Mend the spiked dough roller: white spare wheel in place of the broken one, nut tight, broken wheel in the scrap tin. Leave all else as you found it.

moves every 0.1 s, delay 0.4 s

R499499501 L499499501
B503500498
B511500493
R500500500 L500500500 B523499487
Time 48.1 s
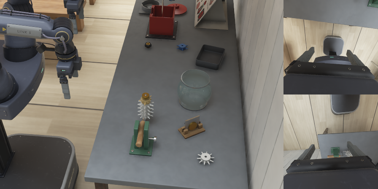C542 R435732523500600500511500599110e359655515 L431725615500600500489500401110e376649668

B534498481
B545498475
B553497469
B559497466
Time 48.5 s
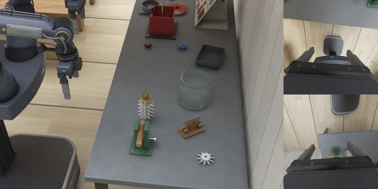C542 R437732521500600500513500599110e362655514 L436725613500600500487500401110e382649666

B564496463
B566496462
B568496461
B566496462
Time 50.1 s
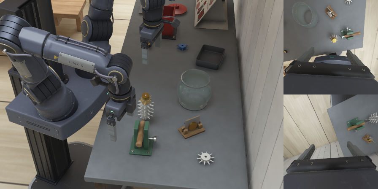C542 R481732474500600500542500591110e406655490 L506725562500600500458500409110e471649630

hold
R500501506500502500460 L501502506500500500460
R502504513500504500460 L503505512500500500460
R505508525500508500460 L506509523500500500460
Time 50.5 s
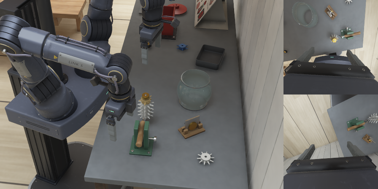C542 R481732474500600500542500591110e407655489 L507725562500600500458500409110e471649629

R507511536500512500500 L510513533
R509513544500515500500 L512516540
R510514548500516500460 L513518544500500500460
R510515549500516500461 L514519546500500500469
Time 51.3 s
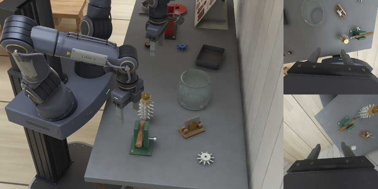C542 R487740499499600500566501575070e414656489 L515736585499600500458500409054e466650640

R510516549501517499500e535506508 L511515536
R510516548500517499500e536507511 L507510525
R510516548500517500500 L504506516
R510516549500517500500
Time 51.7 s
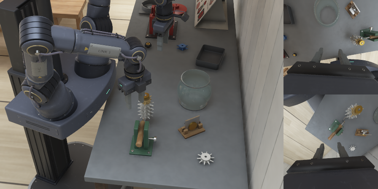C542 R492748520499600500583501555044e427657491 L521744604500600499458499409052e463651644

R510515548501517499500 L499500502
R509517543501516499500
R508520535500514499500 L499499500
R504520522500510499500
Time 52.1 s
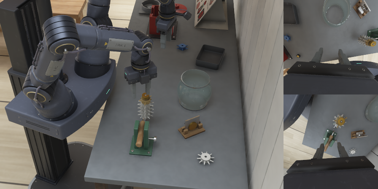C542 R498755541499600499595501532044e443660498 L524747612500600500458500409052e463651644

R501517509501505500500
R499513501501502500500
R499508499
R498504500
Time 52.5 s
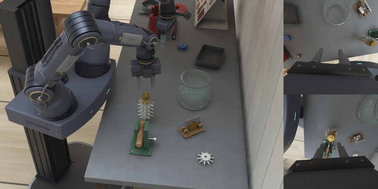C542 R501762556500600499599500514044e453662507 L524747612500600500458500409052e463651644

hold
hold
hold
hold
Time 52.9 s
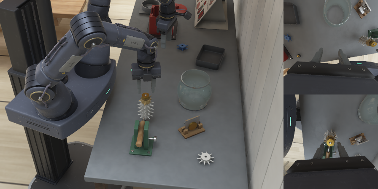C542 R501767557500600500599500511044e457665510 L524747612500600500458500409052e463651644

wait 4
R498499500 L498499499
hold
hold
R499499499
hold
hold
R499503500
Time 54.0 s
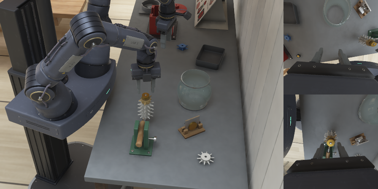C542 R501767557500600500599500511044e457664510 L524747612500600500458500409052e463651644

R498507500
R498513499e507506500
R499515499e509508500
R499514499
R499509500
R498504500
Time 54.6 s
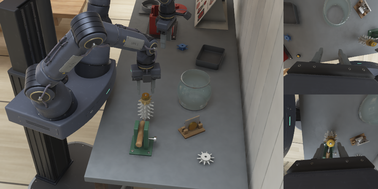C542 R501769557500600500599500511044e457665510 L524747612500600500458500409052e463651644

hold
hold
R499499499500500500470
hold
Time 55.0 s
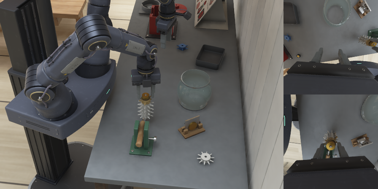C542 R501775556500600500599500511044e460667510 L524747612500600500458500409052e463651644

hold
R499500500
hold
hold
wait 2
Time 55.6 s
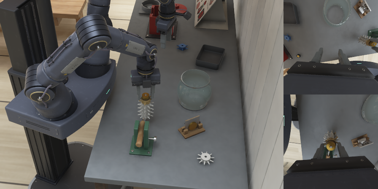C542 R501775556500600500599500511038e460667510 L524747612500600500458500409052e463651644

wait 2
R498499500500495500500
R498499500500486500500
R498499500500470500500
R498499499500456500500e506510486
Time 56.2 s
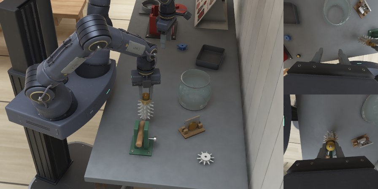C542 R501775556500600500599500511028e460667510 L524747612500600500458500409052e463651644

R498499499500448500500
R498499499500447500500
R498499499500447500500e508513484
R498499499500447501500
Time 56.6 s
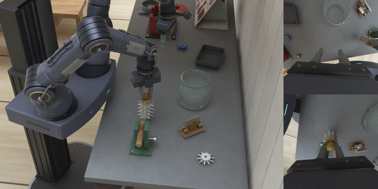C542 R501775557500600500587500549027e462670507 L524747612500600500458500409052e463651644

R498499499500447501500
R497499498500446500500e506515486
R497499498500447500500
R497499498500447501500
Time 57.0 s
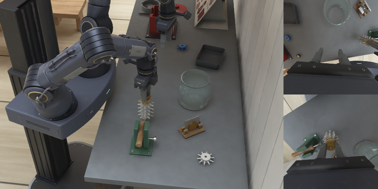C542 R501775557500600500528500596027e465675501 L524747612500600500458500409052e463651644

R497499498499448500500e506515488 L498498499
R498499498499447500500
R498499497500446501500
R498499497500446500500
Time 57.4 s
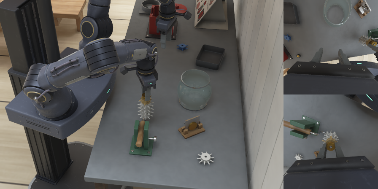C542 R501775557500600500452500588027e467680496 L524747612500600500458500409052e463651644

R498499497499447500500e505516490
R498499497499448500500
R498499497499447500500
R499499497499446500500e505515493
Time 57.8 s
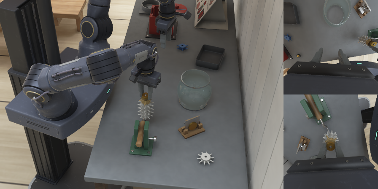C542 R501775557500600501404500529027e469686492 L523747612500600500458500409052e462651644

R499499497499448500500
R499499497499447500500
R499499497500446500500e504515494
R499499497500447500500
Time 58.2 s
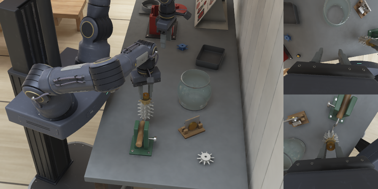C542 R501775557500600500412500453027e471693488 L524747612500600500458500409052e462651644

R499499498499447500500e504514495
R500499498500447500500
R500499498500448500500
R500499498500451499500e502512495
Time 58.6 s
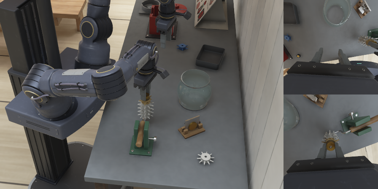C542 R501775557500600500470500405027e473698486 L524747612500600500458500409052e463651644

R500499498500468499500
hold
hold
hold
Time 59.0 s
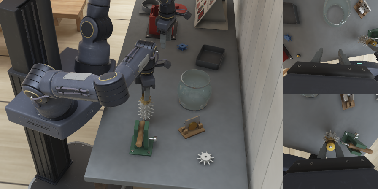C542 R501775557500600500544500410027e474704484 L523747612500600500458500409052e463651644

R499499499500502500510
R500499499500508500500
R500498499500526499500
R500498500500544499500e497490502
R500498500500554500500
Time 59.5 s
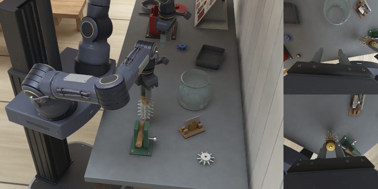C542 R501775557500600500553500415027e474704484 L523747612500600500458500409052e463651644

R499499500500555500500e497488504
R499499499500555500500
R498499500500555500500
R499499500500555500500e497487506
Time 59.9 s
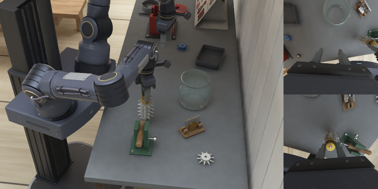C542 R501774557500600500510500401037e473701485 L523747611500600500458500409052e463651644

R499499500500554500500
R499500499500554500500e496487506
R499499500499555500500
R499499500500554500500e496487508
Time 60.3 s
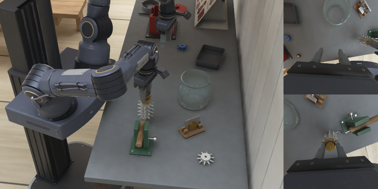C542 R501774557500600500443500418037e472696487 L523747611500600500458500409052e463651644

R499499500500554499500
R498500499500555500500e495487508
R499499500500554500500
R499499500500555500500
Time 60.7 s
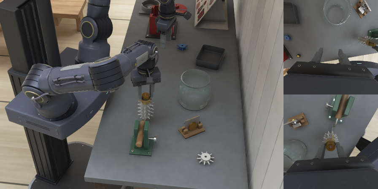C542 R501774557500600500400500495037e470688491 L523747611500600500458500409052e463651644

R499499500500555500500e495487510
R499499500500554500500
R499499499500554500500
R499499499500554500500e494487511
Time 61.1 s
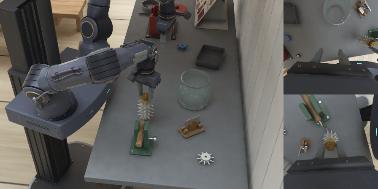C542 R501774557500600500428500569037e467681495 L523747611500600500458500409052e463651644

R498500500500555500500
R499500500500554499500
R499499500500553499500e494489513
R499499500500554500500
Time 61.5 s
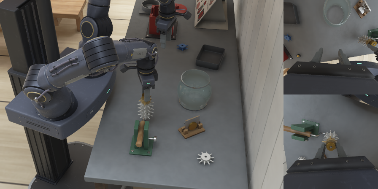C542 R501774557500600500489500599037e465677499 L524747611500600500458500409052e463651644

R499499499500554500500
R499499499500555500500
R498499500500554500500e494491514
R499499500500554499500
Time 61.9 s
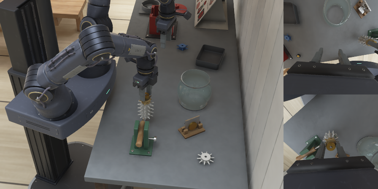C542 R501774557500600500565500576037e463672504 L523747612500600500458500409052e463651644

R499499500500550499500
R499499500500532500500
R498500499500511500500
R499500499
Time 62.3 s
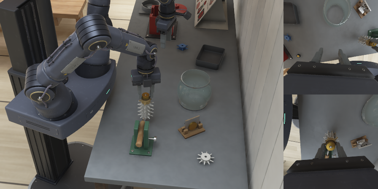C542 R501774557500600500600500495037e459666513 L523747612500600500458500409052e463651644

hold
hold
hold
R499499500500498500477
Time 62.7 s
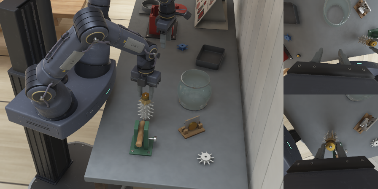C542 R501774557500600500591500458037e458664516 L523747612500600500458500409052e463651644

R499499500500496500500
R499500499500494500500
R498500499500489500500
R499499499500473500500e505506488
R499499499500457500500
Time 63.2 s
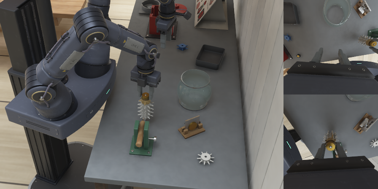C542 R501774557500600500591500459037e458664516 L523747612500600500458500409052e463651644

R499499499500449500500
R499499499500446500500
R499499499500448500500e507512483
R499499499500447500500
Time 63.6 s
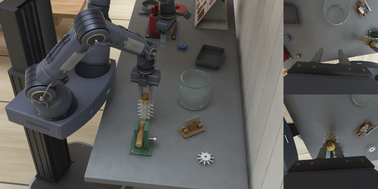C542 R501774557500600500598500480027e459666513 L524747612500600500458500409052e463651644

R499499499500446500500
R499499499500447500500e507513485
R499499499500448500500
R499499499500448500500
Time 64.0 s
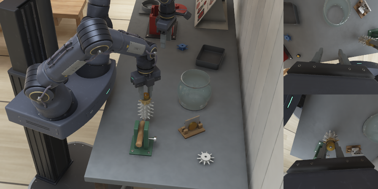C542 R501774557500600500578500562027e462671505 L523747612500600500458500409052e463651644

R498499499500448500500e507514487
R498499499500446500500
R499499499500446501500
R499499499500447500500e506516489
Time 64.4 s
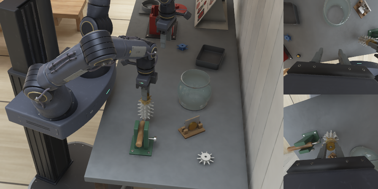C542 R501774557500600500511500599027e465676499 L524747612500600500458500409052e463651644

R499499499500447500500
R499499499500447500500
R499499499500447500500e506515491
R499499499500448500500
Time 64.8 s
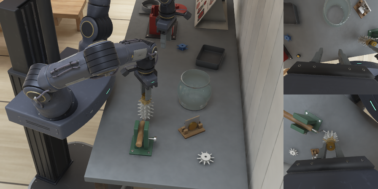C542 R501774557500600500437500578027e468683494 L523747612500600500458500409052e463651644

R499499499500447500500
R499499499500446500500e505516493
R499499499500448500500
R499499499500446500500
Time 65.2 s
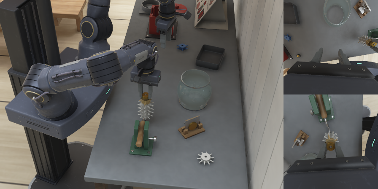C542 R501774557500600500401500511027e470689490 L524747612500600500458500409052e463651644

R499499499500447500500e504515494
R499499499500447500500
R499499499500446500500
R499499499500447500500e504514496
